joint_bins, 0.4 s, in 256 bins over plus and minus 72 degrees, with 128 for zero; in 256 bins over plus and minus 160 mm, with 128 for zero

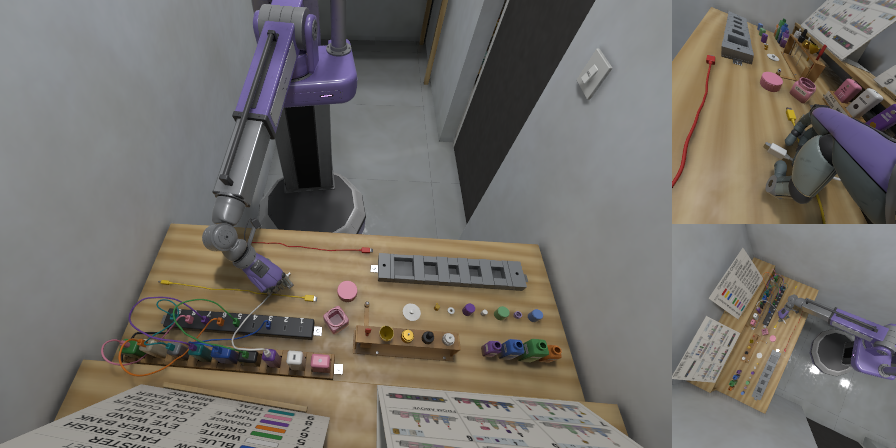R joints 17 74 194 41 -71 -70, 706 -71 15, -16 16 -97, 71 70 0, 11, tips 18 27 104, 17 69 106, 6 36 87, -9 31 78, -18 32 70. Torso joints 692. Base. Camera 1110 69 891, -55 3 -83, 9 100 -2

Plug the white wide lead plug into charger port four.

128 126 134 129 129 127 27 128 129 128 128 129 129 128 128 129 128 128 128 128 128 128 128 128 128 128
